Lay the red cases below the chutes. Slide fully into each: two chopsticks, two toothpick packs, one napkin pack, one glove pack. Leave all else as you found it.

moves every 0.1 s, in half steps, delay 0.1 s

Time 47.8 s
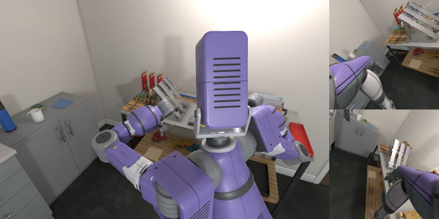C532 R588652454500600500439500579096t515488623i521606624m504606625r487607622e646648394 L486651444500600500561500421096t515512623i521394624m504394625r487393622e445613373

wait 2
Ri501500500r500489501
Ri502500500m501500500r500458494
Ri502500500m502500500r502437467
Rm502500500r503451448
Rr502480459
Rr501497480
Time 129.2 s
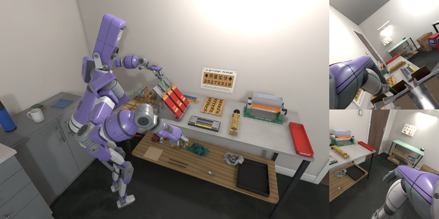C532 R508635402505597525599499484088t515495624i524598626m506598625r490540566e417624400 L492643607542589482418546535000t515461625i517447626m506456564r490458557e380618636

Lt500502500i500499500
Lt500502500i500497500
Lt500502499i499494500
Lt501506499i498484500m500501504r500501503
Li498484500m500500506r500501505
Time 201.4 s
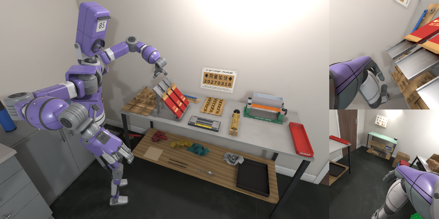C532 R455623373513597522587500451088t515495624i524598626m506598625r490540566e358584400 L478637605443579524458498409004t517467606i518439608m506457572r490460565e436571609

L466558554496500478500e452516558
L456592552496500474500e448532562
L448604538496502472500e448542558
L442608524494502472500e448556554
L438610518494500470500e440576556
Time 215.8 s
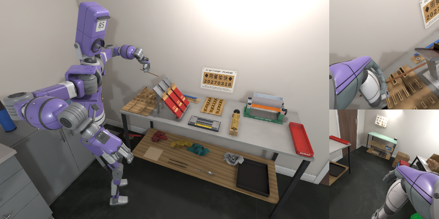C532 R455623373513597522587499451088t515495624i524598626m506598625r490540566e358584400 L461636633493600503459500409000t518462606i520448608m506454563r489456555e385591641

L616514470518502544500e672490432
L606536460520504546500e662488410
L584546462520504540500e632494406
L560546474516502530500
L542550482512502522500
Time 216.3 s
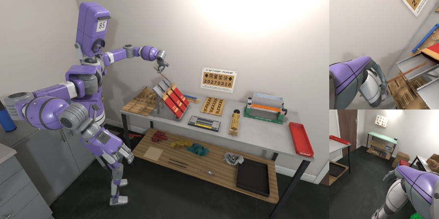C532 R455623373513597522587500451088t515495624i524598626m506598625r490540566e358584400 L486638628458590515458496409000t518462606i520448608m506454563r489456555e428588622

L528544488510502514500
L514528494506502508500
hold
hold
hold
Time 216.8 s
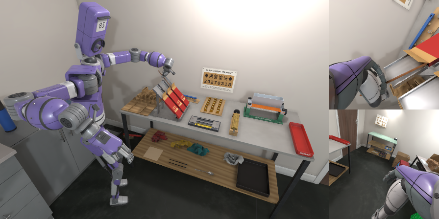C532 R455623372513597522587499451088t515495624i524598626m506598625r490540566e358584400 L495647624445580523457496410000t518462606i520448608m506454563r489456555e439593611

hold
hold
Lt501497498i500503498
Lt500499500i500501500
Lt500501500i500499500
Lt500502500i500498500
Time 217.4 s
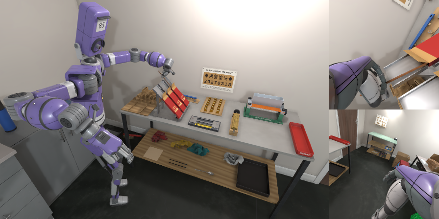C532 R455623373513597522587499451088t515495624i524598626m506598625r490540566e358584400 L494647624445580523457496410000t518462606i520448608m506454563r489456555e439593611

Lt500503500i500497500
Lt500505500i500493500m500501502r500501502
Li499493499m500502506r500501505
Lt500502500m500502507r500501505
Li498498500m500501507r500501505
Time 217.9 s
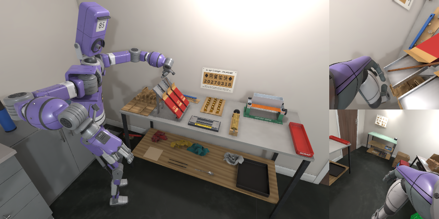C532 R455623373513597522587499451088t515495624i524598626m506598625r490540566e358584400 L494647624445580523457496410004t518467606i520441608m506456566r489457558e439593611

Lm500500505r501501505
L496490502r501501504
L490470504r500501503
L472466506496512496500m500500501e466468540
L444480506490530492500e428460576
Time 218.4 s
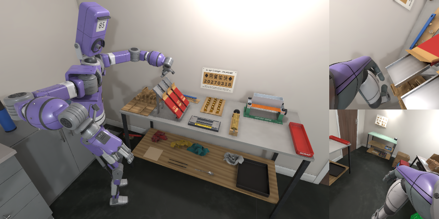C532 R455623373513597522587500451088t515495624i524598626m506598625r490540566e358584400 L493644625445580523457496410005t518467606i518439608m506457573r490459565e438591612

L430506512486544490500e400478590
L434534520482552488500e388504584
L450554530480556488500e382524574
L468570538480556488500
L478576546480558486500
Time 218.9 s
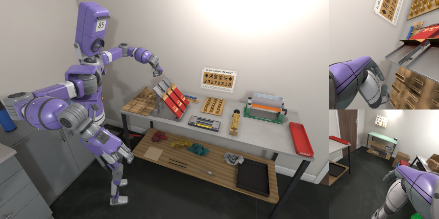C532 R455623373513597522587499451088t515495624i524598626m506598625r490540566e358584400 L479648629465589531424492436005t518467606i518439608m507457574r490459566e411589633

L482578550482558484500
L484584552482558486500
L486584554480558486500
L488572548482550486500
L492550536488536488500
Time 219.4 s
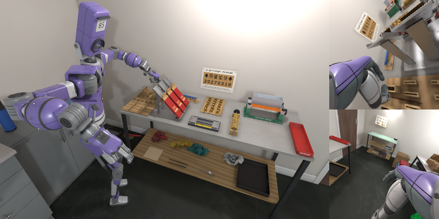C532 R455623373513597522587499451088t515495624i524598626m506598625r490540566e358584400 L475668640490596527402495481005t518467606i518439608m507457574r490459566e385596641

L494538528492528492500
L494536524492524494500
L496536524492524494500
L496536524492522494500
L496534524494520494500
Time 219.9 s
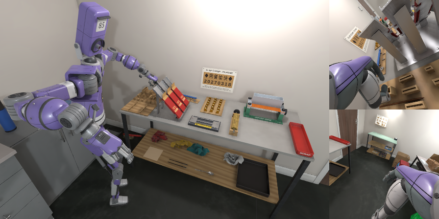C532 R455623372513597522587499451088t515495624i524598626m506598625r490540566e358584400 L473681649505598517401503512005t518467606i518439608m507457574r490459566e383598641

L496534520494520494500
L496534518494522496500
L496532518494522494500
L498542516494520494500e514556486
L498562516496518494500e526574478
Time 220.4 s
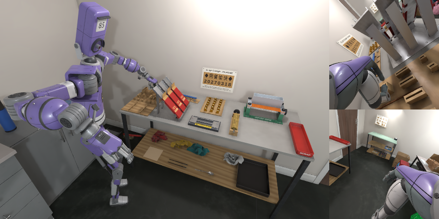C532 R455623373513597522587499451088t515495624i524598626m506598625r490540566e358584400 L473691654513599509405509531005t518467606i518439608m507457574r490459566e386607639

L496572510496512496500e530574472
L500556504e522556476
L498536500
L498516500
hold
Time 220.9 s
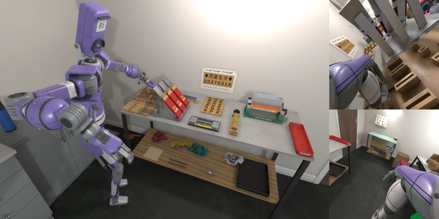C532 R455623373513597522587500451088t515495624i524598626m506598625r490540566e359584400 L472706657517598504410514541005t518467606i518439608m507457574r490459566e392623634

hold
L502510500500502500500
L502522502
L500528500
L500526500
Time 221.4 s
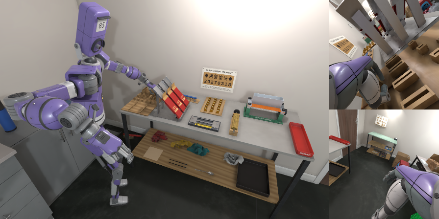C532 R455623373513597522587499451088t515495624i524598626m506598625r490540566e358584400 L472709657517598504410514541005t518467606i518439608m507457574r490459566e394625632

L500526502e514526480
L498528504t500498500i500503500e516528480
L498530502t500495500i501505500e516522482
L496530502i501505500e516516486
L496530502498500508500i501505500e518514488
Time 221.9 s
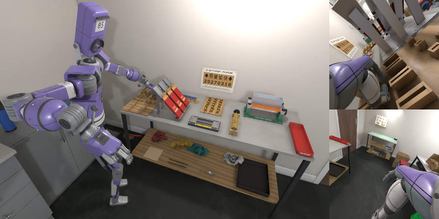C532 R455623372513597522587500451088t515495624i524598626m506598625r490540566e358584400 L473711657520598505411517542001t518465606i518441608m506457574r490460566e395630629

Li500505500
Lt500499500i500505499
Lt500498500
Lt500497500
Lt500496500i500501500
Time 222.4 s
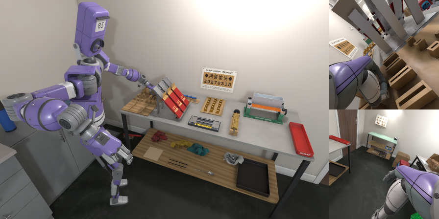C532 R455623372513597522587500451088t515495624i524598626m506598625r490540566e359584400 L473711657522597506411517542000t518462606i519448608m506457574r489460566e395630629

Lt500496500
Lt500499499i500503499r501500500
Lt501498498i501504498m500500498r501500498
L496528502m500500497r500500497
L496520502m500500497r500500497
L494510502t500498499m500500497r500500497
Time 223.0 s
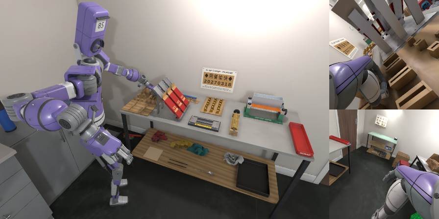C532 R455623372513597522587500451088t515495624i524598626m506598625r490540566e358584400 L473711657522597506411517542000t518460606i519449608m506457572r490459564e395630629

L494494502r500500497
L494472502m500499498r500500497
L500440502
L500420498498498502500t500498499i500502499
L502410496500492502500
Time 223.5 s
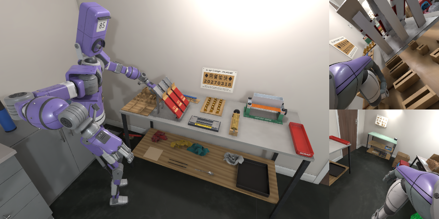C532 R455623373513597522587499451088t515495624i524598626m506598625r490540566e358584401 L472705657518598505410514542000t518460606i520449608m506456568r490459561e390624633

L506408496500486504500
L510412494502476506500
L514418492502466506500t500499499
L516420490502462506500
L516422490502460506500
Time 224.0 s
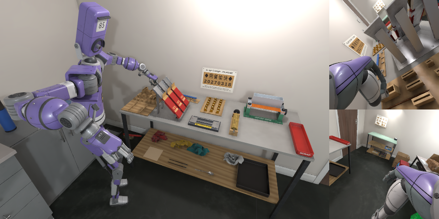C532 R455623373513597522587499451088t515495624i524598626m506598625r490540566e358584400 L474680656513599509404510525000t517460606i519449608m506456568r490459561e381606640

L516420492504458506500
L518418492504456506500
L524402492506448508500
L526392490506442508500
L528392488508440508500
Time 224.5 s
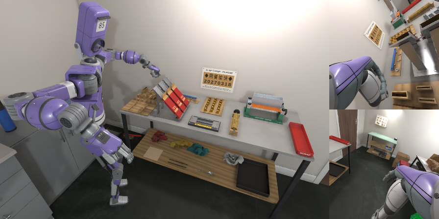C532 R455623373513597522587499451088t515495624i524598626m506598625r490540566e358584400 L479657654501599516401504485000t517461606i519449608m506456568r490459561e380599641

L534406484510440512500e588494486
L542430474512438514500e614494474
L548462462514440516500e628494460
L558500448518440522500e646500438
L564530442520444524500e652508414
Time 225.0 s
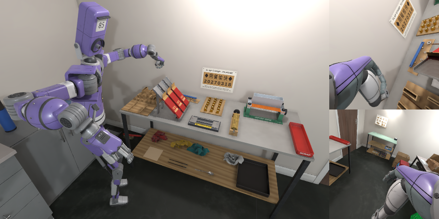C532 R455623373513597522587499451088t515495624i524598626m506598625r490540566e358584400 L486635650484597521421500438000t517461606i519449608m506456568r490459560e405598636

L562552440520452524500e640516394
L558562444520458524500e628518378
L546566458516472524500
L536562470512486522500
L526554480510494516500
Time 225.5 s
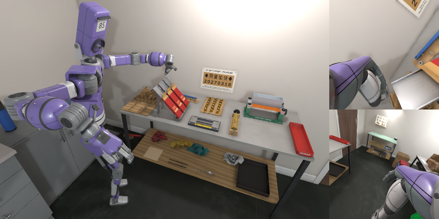C532 R455623372513597522587500451088t515495624i524598626m506598625r490540566e359584400 L503646635452585522459501409000t517461606i519449608m506456568r490459560e440601608

L518546488506498514500
L508528494
L502510496502502502500
hold
hold
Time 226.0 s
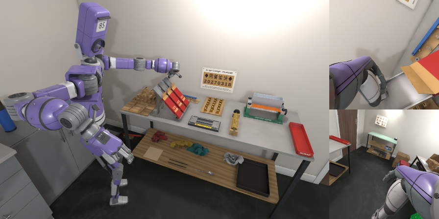C532 R455623372513597522587499451088t515495624i524598626m506598625r490540566e358584400 L506654632443578525462502407000t517461606i519449608m506456568r490459560e450604587

hold
hold
L500504498
L500504498
hold
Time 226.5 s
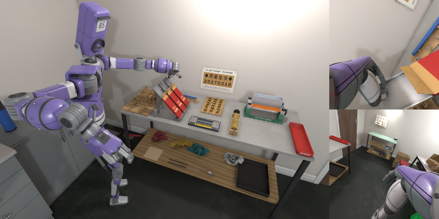C532 R455623372513597522587499451088t515495624i524598626m506598625r490540566e358584400 L506654632443578525462502408000t517461606i519449608m506456568r490459560e450605588

hold
L492480502498502500500
L484460506498504500500t500501499i500497499m500500501r500500501
L472462506496510498500t500507501i499490500m500500502r500501504
L466478500492518496500t500511501i498486500m500499503r500501505
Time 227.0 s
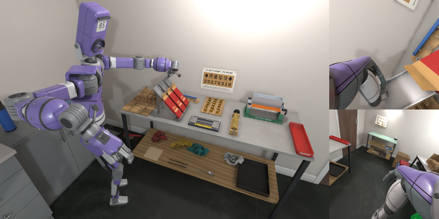C532 R455623372513597522587500452088t515495624i524598626m506598625r490540566e358584400 L505652632444578526461502408000t517461606i519449608m506456568r490459561e447603596

L462484500492522496500t500509502m500500502
L458484500490524496500t500505500m500500502r500500502
L448488500486532494500m500500502
L434490500482542490500e398492592
L430502506480550488500m500500502e380490588
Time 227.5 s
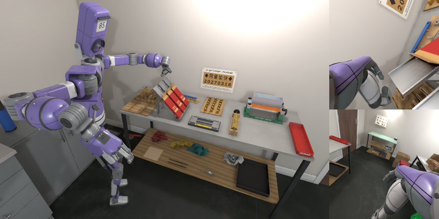C532 R455623372513597522587500451088t515495624i524598626m506598625r490540566e358584400 L496646632453583530443498418011t517471607i517435608m506456572r490460566e429603620

L432522514478556488500
L442548524476560488500t500499500m500501501
L456566534476560488500i500501500
L466582542476560486500
L470596550476560486500
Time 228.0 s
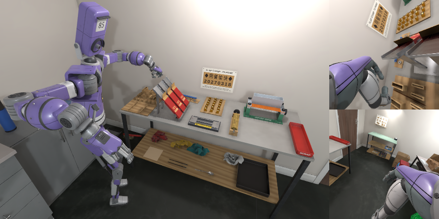C532 R455623373513597522587500451088t515495624i524598626m506598625r490540566e358584400 L479654637482593531408494462011t517471607i517434608m506456574r490460566e394602639

L476588548480554488500
L482572542484542488500
L486560534486534490500
L488554530488530492500
L488552530488528492500
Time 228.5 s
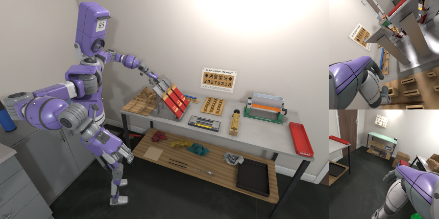C532 R455623373513597522587499451088t515495624i524598626m506598625r490540566e358584400 L474676647503598517400501507010t517471607i517435608m506457574r490460566e379602641

L490552528490528492500
L492552528490528494500
L492550524490526494500
L492560520492524492500e524566482
L494576518494522494500
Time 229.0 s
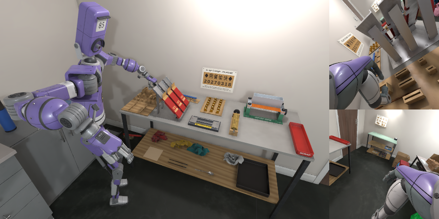C532 R455623373513597522587499451088t515495624i524598626m506598625r490540566e358584400 L471690654511599505405509531010t517471607i517435608m506457574r490460566e383610639

L494576510496514496500
L498558504498506498500
L498534502
L500514500
hold
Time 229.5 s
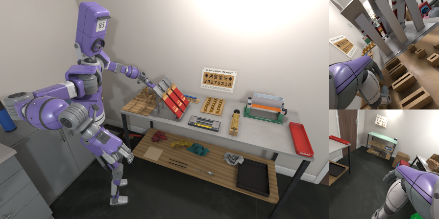C532 R455623373513597522587499451088t515495624i524598626m506598625r490540566e358584400 L470706656515599500410514541010t517471607i517435608m506457574r490460566e391625632

hold
hold
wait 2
L498496502
L500496504
hold
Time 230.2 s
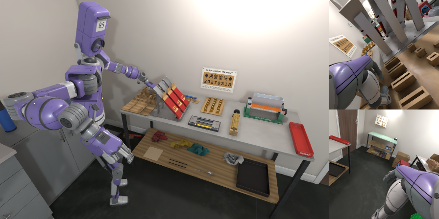C532 R455623373513597522587499451088t515495624i524598626m506598625r490540566e358584400 L470706656515599500410514541010t517471607i517435608m506457574r490460566e391625632

hold
hold
L498512500
L498524500
L500528498
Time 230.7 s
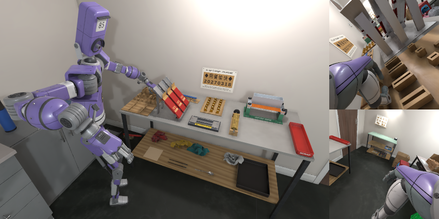C532 R455623373513597522587499451088t515495624i524598626m506598625r490540566e358584400 L470707657515599500410514541010t517471607i517435608m506457574r490460566e392626632

L500526498
L500526500502500498500
L500524500
L500516500
L500510500t500501501
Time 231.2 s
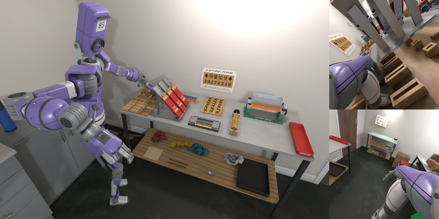C532 R455623373513597522587499451088t515495624i524598626m506598625r490540566e358584400 L470714657516599501410514541010t517471606i517435608m506457574r490460566e396631628

hold
Lt500502502
L500508498
Lt499503503
hold
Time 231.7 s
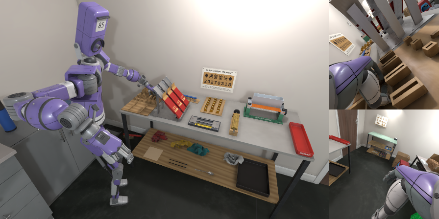C532 R455623372513597522587500451088t515495624i524598626m506598625r490540566e358584400 L470714657516599501410514541009t518470605i517435608m506457574r490460566e396631628

L500508498500500500500
L500506498500500504500t499503503
L500504498502500506500
L500504498502500506500t500504503
L500502500502500504500t500500502i500503500
Lt500497501i500505500
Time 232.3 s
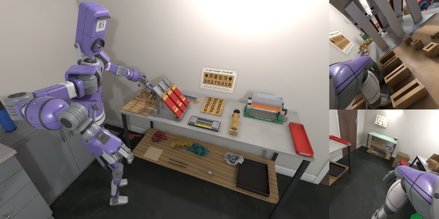C532 R455623372513597522587500451088t515495624i524598626m506598625r490540566e358584400 L470714657512599502409510541010t517470606i517435608m506457574r490460566e396630629

Lt500496500
L500502498i501505500
L500500498t500497500i500505500
Li501505500
Lt501498500i501505500
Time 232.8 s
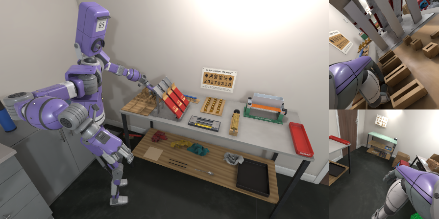C532 R455623373513597522587499451088t515495624i524598626m506598625r490540566e358584400 L470714657511599503409509541002t517466606i518442608m506457574r490460566e396630629

Lt500498500i500505500
Lt500497500i500504500
Lt500497500
L500502500t500501499i500501499
Lt500499498i500503498r500500499
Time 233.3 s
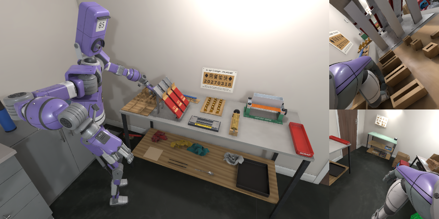C532 R455623373513597522587499451088t515495624i524598626m506598625r490540566e358584400 L470714657511599503409509541000t517463607i519447609m506457574r490460566e396630629

Lt500497497i501505497m500500497r500500497
Lt501494497i501506496
Li501506497m500500497r500500497
L500498500m500500497r500500497
L502490500m500500497
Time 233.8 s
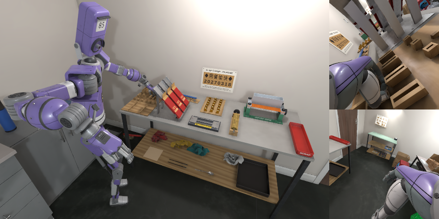C532 R455623373513597522587499451088t515495624i524598626m506598625r490540566e358584400 L470714657511599503409509541000t518464606i519449607m507457571r490460563e396630629

L502480500m500500497r500499497
L502462498m500500497
L500444498m500500497r500499497
L500424498
L502408498500496502500m500500497r500499498
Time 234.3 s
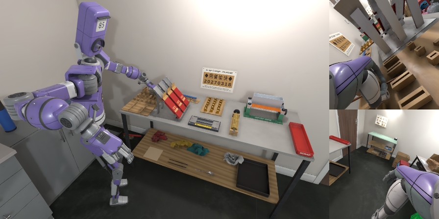C532 R455623373513597522587499451088t515495624i524598626m506598625r490540566e358584400 L470708656511599503409509541000t518463606i519449608m507456567r490459559e391624633

L506398490502482504500
L510396480504470504500
L510410474504466504500m500498499r500499499
L512418474504462504500
L512424474504460504500
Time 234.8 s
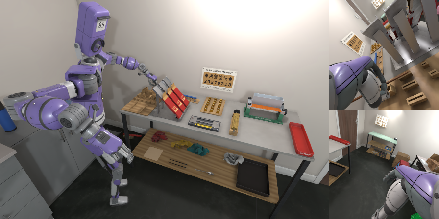C532 R455623373513597522587499451088t515495624i524598626m506598625r490540566e358584400 L472680653507599508403505523000t518463606i519449608m507456563r490458556e379605640

L514416472504456504500
L518406472506452504500
L520394470508446506500
L520388466510440506500e546492498
L526398462512438508500
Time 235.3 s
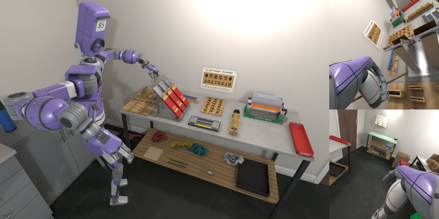C532 R455623373513597522587499451088t515495624i524598626m506598625r490540566e358584400 L476654645498599515402501480000t518463606i519449608m507455563r490457556e379599641

L534410458512436512500
L544448450514438518500
L554480444518440522500
L560510440520444526500
L560536442518452528500e642508406
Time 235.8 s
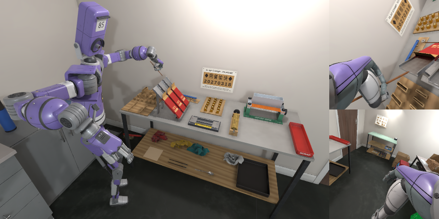C532 R455623373513597522587499451088t515495624i524598626m506598625r490540566e358584400 L485635634475595520430497429000t518463606i519449608m507455563r490457556e410601633

L550544450516462524500e614500408
L534534466512474518500e576492428
L520518480508484510500e544490452
hold
L502502498
